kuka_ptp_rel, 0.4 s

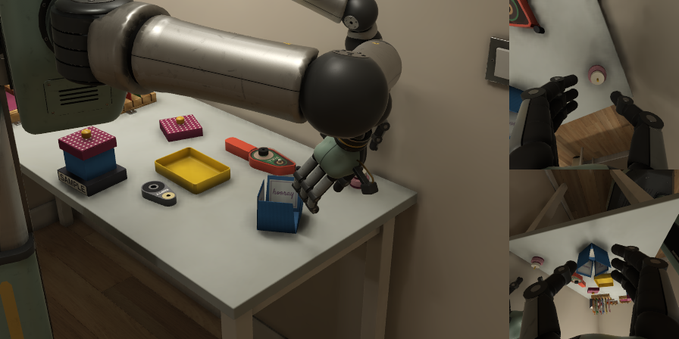R joints 87 54 -102 112 -59 11 -45, 456 -158 153, -9 43 -90, -98 -22 -1, 53, tips 0 -36 145, 23 34 147, 0 34 147, -23 34 147. L joints 92 2 -123 52 -63 21 -43, 653 67 103, 0 -1 -100, 99 -15 0, 49, tips 0 35 145, 23 -33 147, 0 -32 147, -23 -33 147. Torso joints 804. Base. Camera -46 -1150 807, 30 82 -48, 93 -36 -2

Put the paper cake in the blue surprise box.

R: PTP_REL {A1 -0.01, A2 -0.01, A3 -0.01, A4 -0.10, A5 0.01, A6 0.05, A7 -0.08}
L: PTP_REL {A1 -3.94, A2 -2.90, A3 -2.63, A4 -6.70, A5 1.96, A6 1.06, A7 -1.87}
L: GRIP(50.2)
